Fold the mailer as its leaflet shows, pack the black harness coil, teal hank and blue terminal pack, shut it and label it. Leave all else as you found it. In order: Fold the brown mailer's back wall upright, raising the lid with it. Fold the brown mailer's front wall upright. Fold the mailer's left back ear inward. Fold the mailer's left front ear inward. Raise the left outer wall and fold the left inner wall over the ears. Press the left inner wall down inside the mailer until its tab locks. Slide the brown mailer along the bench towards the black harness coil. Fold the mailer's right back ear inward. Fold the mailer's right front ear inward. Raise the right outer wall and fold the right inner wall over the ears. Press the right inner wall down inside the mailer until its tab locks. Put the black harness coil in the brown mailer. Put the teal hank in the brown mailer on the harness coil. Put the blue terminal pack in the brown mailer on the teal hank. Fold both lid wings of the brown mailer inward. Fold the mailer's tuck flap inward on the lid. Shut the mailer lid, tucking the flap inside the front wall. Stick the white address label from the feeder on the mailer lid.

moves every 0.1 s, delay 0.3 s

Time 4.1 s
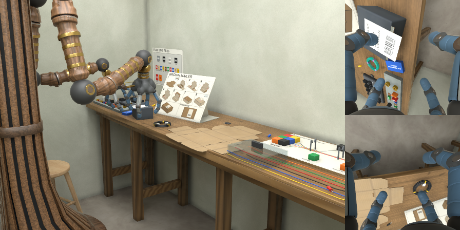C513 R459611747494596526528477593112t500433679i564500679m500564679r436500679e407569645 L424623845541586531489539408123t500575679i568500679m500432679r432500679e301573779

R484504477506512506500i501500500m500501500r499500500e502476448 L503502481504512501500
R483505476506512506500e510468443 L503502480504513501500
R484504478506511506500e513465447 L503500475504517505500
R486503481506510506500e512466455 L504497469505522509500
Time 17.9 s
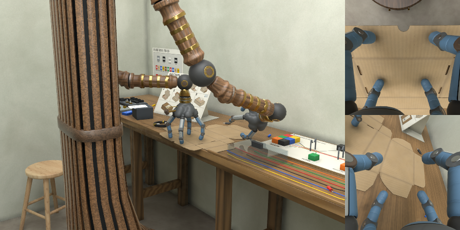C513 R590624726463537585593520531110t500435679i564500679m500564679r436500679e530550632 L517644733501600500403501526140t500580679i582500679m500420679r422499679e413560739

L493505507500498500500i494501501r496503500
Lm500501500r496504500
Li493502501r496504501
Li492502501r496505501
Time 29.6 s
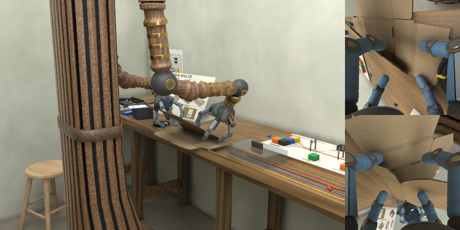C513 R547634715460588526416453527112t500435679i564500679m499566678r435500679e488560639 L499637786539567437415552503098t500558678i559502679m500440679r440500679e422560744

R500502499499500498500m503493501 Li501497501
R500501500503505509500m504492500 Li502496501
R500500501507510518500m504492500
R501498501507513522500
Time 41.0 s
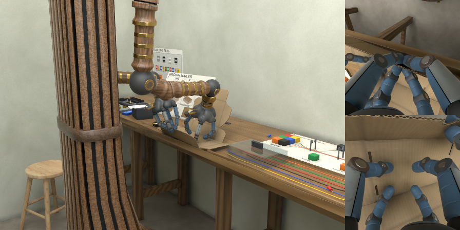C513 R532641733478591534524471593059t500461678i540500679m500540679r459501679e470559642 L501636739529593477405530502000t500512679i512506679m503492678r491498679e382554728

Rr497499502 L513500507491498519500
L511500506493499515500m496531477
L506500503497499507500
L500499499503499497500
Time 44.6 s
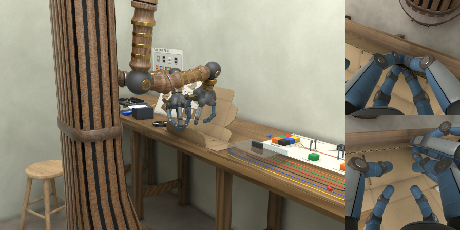C513 R533619732477590536524470592061t500460679i540500679m500540679r460500679e468559643 L511635742510594468401507490000t500512679i512506679m503492678r491497679e406560733

R540484468504496504500 L501505500
R536484471504496504500
R522490482 L500505499
R506497494501499501500
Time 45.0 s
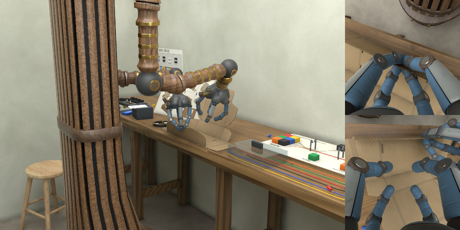C513 R550612718470586540521465591061t500460679i540500679m500540679r460500679e483560639 L512635742510594468401507490000t500512679i512506679m503492678r491498679e406560733

R498500500 Li466494475m497531477
hold
hold
hold
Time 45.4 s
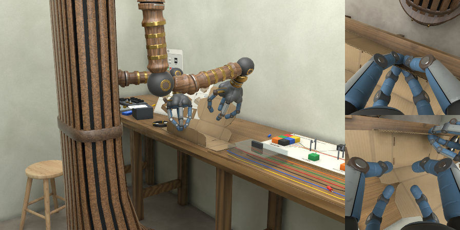C513 R558608712466584542519462591061t500460679i540500679m500540679r460500679e488560638 L512635742510594468401507489000t500512679i512506679m503492678r491498679e406560733

Rt500491500i508500501m500502500r491500501
Ri513500503r487500503
Ri514500503r486500503 L500505499501500500500
Ri514500503r486500503
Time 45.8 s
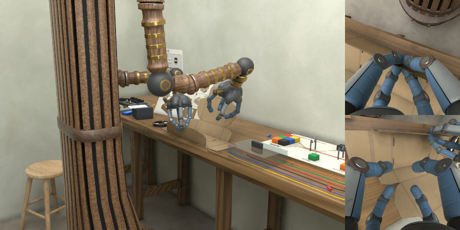C513 R558608712466584542519463591063t500458679i541500679m500540679r458500679e488560638 L512635742510594468401507489000t500512679i512506679m503492678r491498679e407560733

Ri514500502r486500502
Ri514500501r486500501
Ri514500501r488500500
Ri514500500r489500499
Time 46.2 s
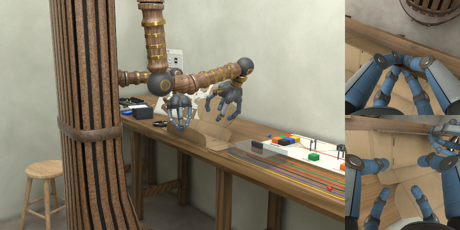C513 R558608712466584542519463591071t500451679i559500683m500542679r440500683e488560638 L512635742510594468401507489000t500512679i512506679m503492678r491498679e406560733

Ri514500500r490500499
Ri514500499r490500499
Ri514500499r490500499
Ri514500498r490500498
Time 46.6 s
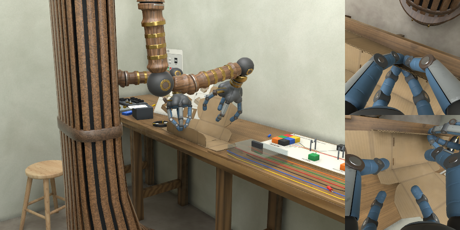C513 R558608712466584542519463591071t500451679i578500684m500542679r424500683e488560638 L512635742510594468401507489000t500512679i512506679m503492678r491498679e406560733

R501502499501499500500i514500497r491500498
R507514496510492498500i514500497r491500498
R513528493520485495500i514500496r494500498
R516534492524483494500i514500496
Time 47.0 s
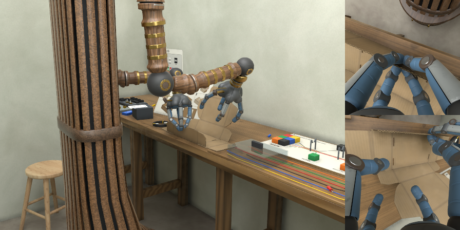C513 R558609712466584542519462591071t500451679i593500682m500542679r414500681e489560638 L512635742510594468401507489000t500512679i512506679m503492678r491498679e406560733

R516534491524482494500i514500495
R515532492523483494500i514500495
R514530494521484494500i512500495
R506524501516488495500i510500496e530494491
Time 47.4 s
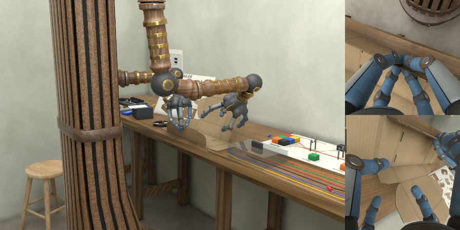C513 R564622709459570558493434574071t500451679i611500677m500542679r408500679e495560635 L512635742510594468401507489000t500512679i512506679m503492678r491498679e406560733

R495516510509494497500i506500497e515497496
R487508517504498498500
R483503522
R483500523
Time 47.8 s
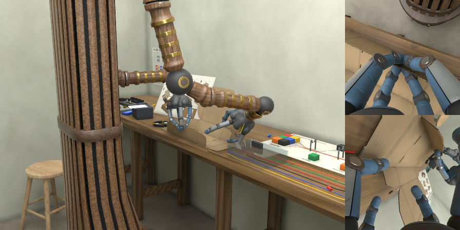C513 R566633711451557566476418552071t500451679i625500671m500542679r408500679e508557631 L512635742510594468401507489000t500512679i512506679m503492678r491498679e406560733

R485499522
R485500521
R485500521500500500500
R485499519
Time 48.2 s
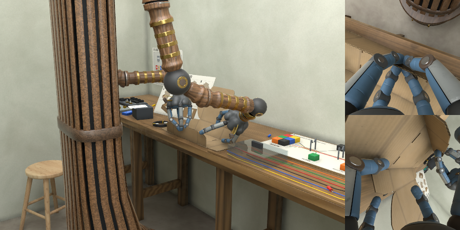C513 R560633720451557566475418552072t500451679i625500671m500542679r408500679e504558634 L512635742510594468401507489000t500512679i512506679m503492678r491497679e406560733

R485499515
R484500506501500498500
R484500496502500497500
R484499491502500497500r500501500
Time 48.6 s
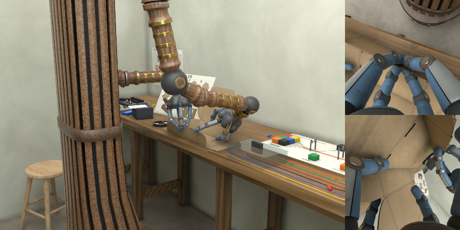C513 R554633729451557566475418552072t500451679i625500671m500542679r408500679e501559636 L512635742510594468401507489000t500512679i512506679m503492678r491498679e406560733

R484499490502500498500
R484500490502500498500r500502500
R485501490501500497500
R488503493501499498500r500501500
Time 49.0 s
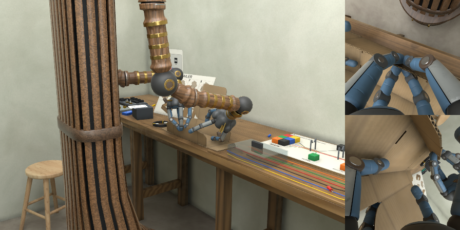C513 R547633726454557568472418550072t500451679i625500671m500542679r408500679e489560637 L512635742510594468401507489000t500512679i512506679m503492678r491497679e406560733

R492506496501499499500r500499500
R496510498r501498500
R498512499r503497501
R499509499t500496501r505496501
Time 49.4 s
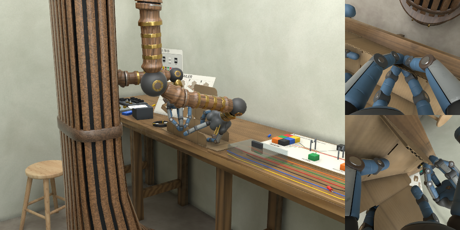C513 R542635723456557569469418548071t500451679i625500671m500542679r406501678e481560639 L512635742510594468401507489000t500512679i512506679m503492678r491497679e407560733

R498505500500500500500t500487503r507496501
Rt500480503r508497501
Rt500478504r509499501
Rt500475505r508502501
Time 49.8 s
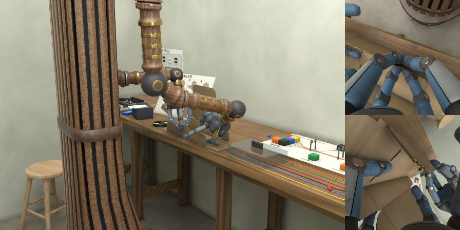C513 R542637723456558568468419549064t500458677i625500671m500542679r407499679e482560639 L512635742510594468401507489000t500512679i512506679m503492678r491497679e407560733

Rt500475505r505504501
hold
Rt500492503i495500503r496502500
Rt500488504i487500507r493501499
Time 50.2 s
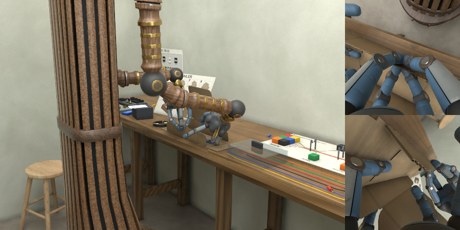C513 R542637723456558569468419549066t500457677i625500671m500542679r411499679e482560639 L512635742510594468401507489000t500512679i512506679m503492678r491497679e407560733

Rt500483504i486500506r491500498
Rt500476505i486500506r493499498
Rt500475505i486500505r499498499
Rt500474505i486500504r506498500
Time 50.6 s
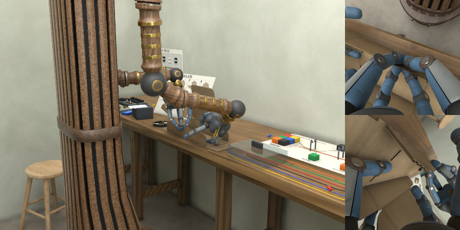C513 R542637723456558568468419549064t500458677i615500676m500542679r404501678e482560639 L512635742510594468401507489000t500512679i512506679m503492678r491497679e407560733

Rt500474505i487500504r511498502
Ri489500502r514499502
Rt500474505i492500501r513500502
Ri494500500r511501502
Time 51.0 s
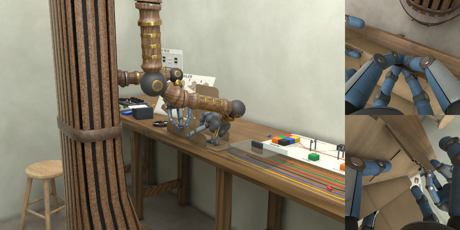C513 R542637723456558569468419548066t500457677i598500682m500542679r404499678e482560639 L512635742510594468401507489000t500512679i512506679m503492678r491497679e407560733

Rt500474505i494500500r507502502
Ri494500500r502502502
hold
Rt500493502i502500498r494500499
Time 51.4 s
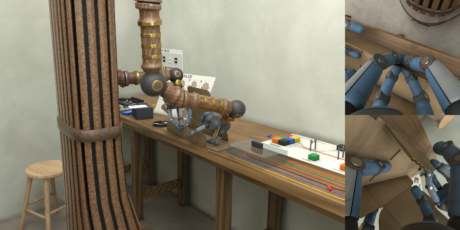C513 R542637723456558569468418548066t500456677i589500683m500542679r413500680e482560639 L512635742510594468401507489000t500512679i512506679m503492678r491497679e407560733

Rt500489502i495500499r492499497
Rt500485503i494500500r493498497
Rt500479504i492500500r495497497
Rt500475505i494500500r500498499
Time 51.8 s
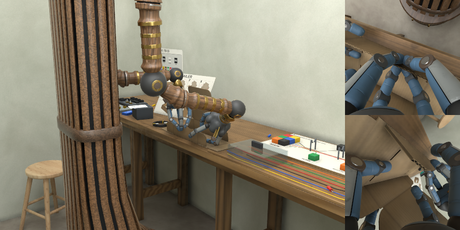C513 R542637723456558569468419549065t500458677i584500681m500542679r405500678e482560639 L512635742510594468401507489000t500512679i512506679m503492678r491497679e407560733

Rt500475505i495500499r505499501
Rt500474505i496500499r510501503
hold
hold
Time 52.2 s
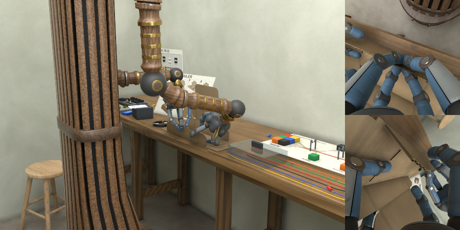C513 R542637723456558569468419549066t500456677i576500681m500542679r403498677e482560639 L512635742510594468401507489000t500512679i512506679m503492678r491497679e407560733

hold
hold
hold
L499503499t500485491i478496486m498520487r521502486
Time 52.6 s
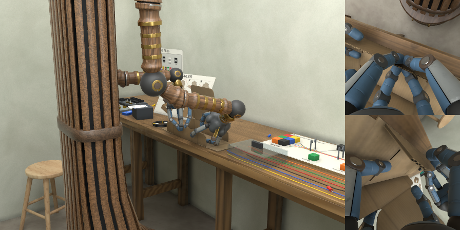C513 R542637723456558569468418548066t500456677i574500681m500542679r408499679e482560639 L512635742510594468401507489000t500512679i512506679m503492678r491497679e407560733

L499501499t500497499i496499498m500504498r504500498
L500500499t500501500i501500500m500499500r499500500
L500499499t500501500i501499500m500499500r499500500
Lt500501499i501499499m500498500r499500499
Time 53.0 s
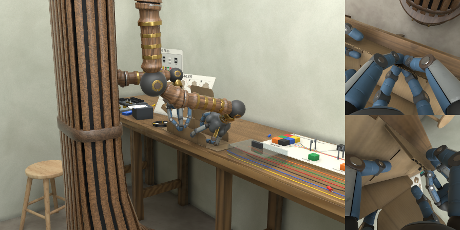C513 R542637723456558569468418548066t500456677i574500681m500542679r408499679e482560639 L512635742510594469401507489002t500513680i514507680m504491678r490497680e406560733

L501498500t500501499i501499499m500498500r499500499
Lt500505499i506496499m498492500r493501499
L500497500t500514500i512495498m497486500r487502499
L498487503t500517498i518494498m497482501r483502500
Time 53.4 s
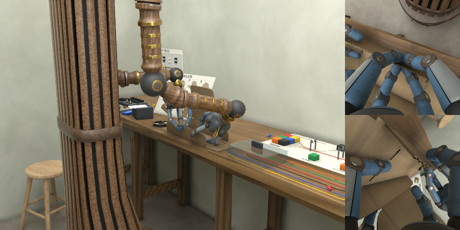C513 R542637723456558569468418548066t500456677i574500681m500542679r409499679e481560639 L512635742510595469401507490008t500516680i517508680m504489678r487497679e406560733

L497477508t500516499i523493498m498481501r481501500
L496475513500500498500t500514499i525492497m499481501r481501500
Rt500493503i495500499r499501500 L495478518499501495500i515495499m499486500r486501500
Rt500490504r498502500 L493484527498503491500i503500502
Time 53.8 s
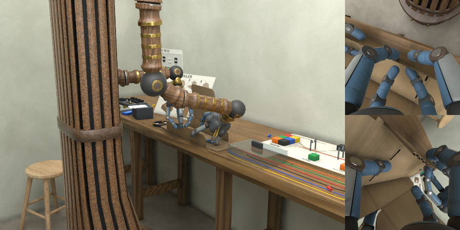C513 R542637723456558569468418548066t500456677i577500681m500542679r409499679e481560639 L512628745510595469401508490046t500535679i537501677m501469679r469499678e406560733

Rt500485504i492500499 L491490536497505488500i495502503
Rt500479505i490499499 L490495540496506485500
Rt500475505i488498499r502500500 L491498542497506484500
Rt500474505i486498499r504499500 L492502541498508484500
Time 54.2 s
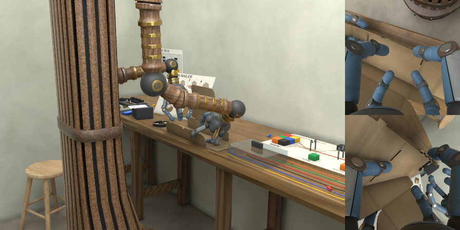C513 R542637723457559568468419549064t500458677i576501680m500542679r406501679e481560639 L509622758523591465403522495064t500542678i545500679m500458678r458500678e403559732

L494506538499510484500
L496509536501512485500
L497512534503515485500
L499515531505516485500
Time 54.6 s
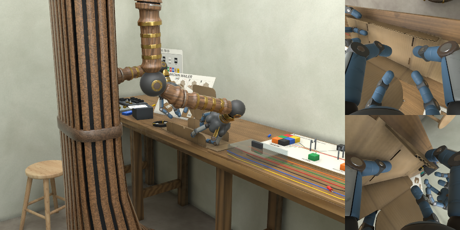C513 R542637723457558569468419549066t500456677i571500680m500542679r406500679e481560639 L507623774537582458410543504064t500542678i542500679m500458678r458500679e404559733

L501517529506517486500
L506515523509518485500
L511512516512519484500
L516510508515518485500
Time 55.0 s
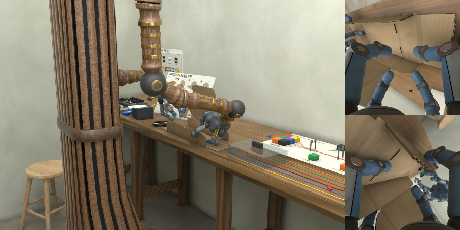C513 R542637723456558569468419549066t500456677i570500680m500542679r407500678e481560639 L507629788545575451426562527064t500542678i542500679m500458679r458500679e415560739

L519509500515517485500
L519508490512513488500
L515507481507508492500
L505504478496501497500
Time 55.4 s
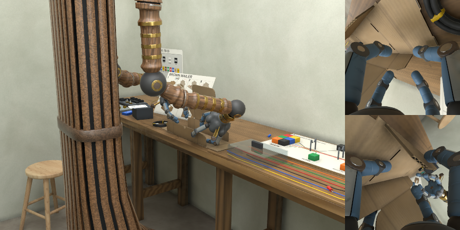C513 R542637723456558569468419549066t500456677i570500680m500542679r407500678e481560639 L515634792550572452458569560064t500542678i542500679m500458678r458500679e422560743

L495499480486494501500
L490496481480489506500
L489494480478486510500
L493494478480484513500
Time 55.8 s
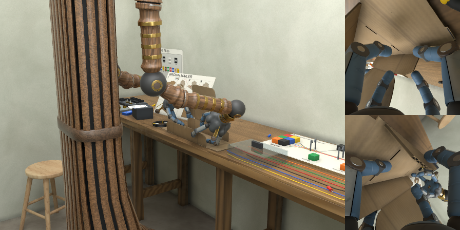C513 R542637723456558569468419549066t500456677i570500680m500542679r407500678e481560639 L516635783552565446459575551064t500542678i542500679m500458679r457500679e420560741

L498495475484484513500
Rt500491503i500500499r500501501 L502497470492488508500r502499500
Rt500487503i500500498 L505500467498493501500
Rt500483504i501500498 L511501468498494499500
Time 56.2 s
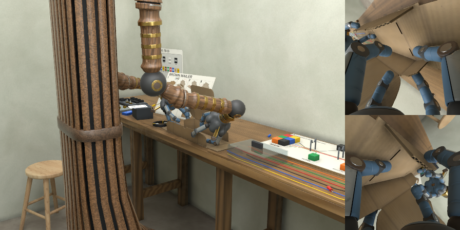C513 R542637723456558569468419549066t500456677i570500680m500542679r408500679e481560639 L514633775554560441438576521064t500542678i542500679m500458679r456501679e414560738

Rt500477505i497500498r502500501 L517501470497494500500r503499500
Rt500475505i493499499r503500501 L523501477497495500500r503499500
R499505500t500474505i488499500r505499500 L523503486497496499500
L506501500499499498500
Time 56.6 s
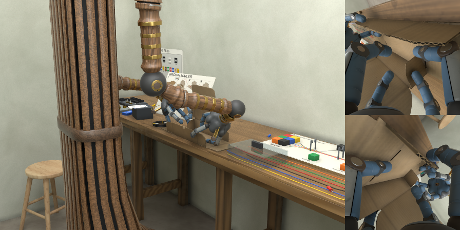C513 R542637723457559569468419549065t500457677i574500678m500542679r406500679e481560639 L519633761559560445434574510064t500542678i542500679m500458679r457500679e404559733

L485497514502501498500
Rt500492503i498500501r502500500 L470495524503502501500
Rt500488504i499501501r502500500 L463495526503502505500r498499500
Rt500484504i498501501r503500500 L468494526503497513500r498500500
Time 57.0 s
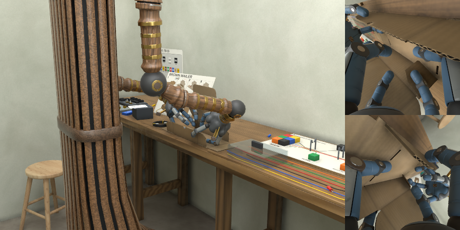C513 R542637723456558568468419549066t500457677i570500678m500542679r407500679e481560639 L519633762561559446435575508064t500542678i542500679m500458678r460500679e405559733

Rt500477505i494500501r504499501 L475494525502491522500
Rt500474505i491499500 L478496524502488527500r499501500
Ri489498499r505498501 L477499524504487528500
L472505526506486528500
